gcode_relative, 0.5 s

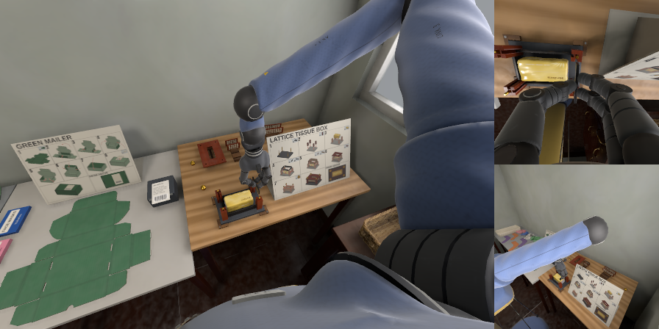R 544 -214 974, -1 -7 -100, 0 -100 7, 0, tips 0 -12 175, 15 10 177, -15 10 177. Base. Head -19 48. Camera 131 -32 1588, 63 -22 -75, -33 -94 0

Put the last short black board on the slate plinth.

G91 G1 X1.1 Y-0.6 Z-16.2 A1.1 B-3.3 C-0.7 S0.0
